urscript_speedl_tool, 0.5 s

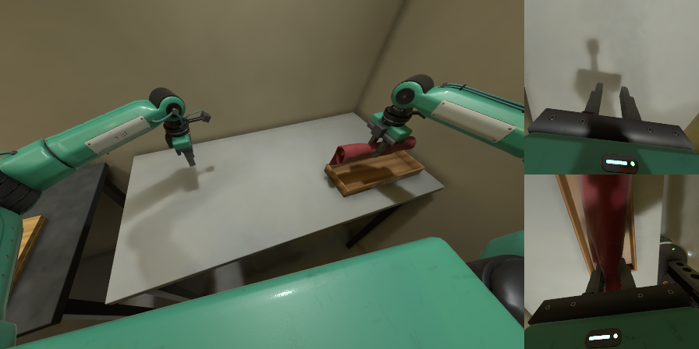R 391 421 459, 0 100 0, 32 0 -95, 23. L -257 450 450, 0 100 0, 34 0 -94, 30. Base. Head -13 50. Camera 583, 0 77 64, 100 0 0

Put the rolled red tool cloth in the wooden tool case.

speedl(in_tool([0.158, 0.065, 0.008, 0.00, 0.00, 0.00]), a=5) # right
rq_move(223) # right
speedl(in_tool([0.000, 0.000, 0.000, 0.00, 0.00, 0.00]), a=5) # left
rq_move(186) # left
set_base([0.000, 0.000, 0.000])
set_head([0.00, 0.00])
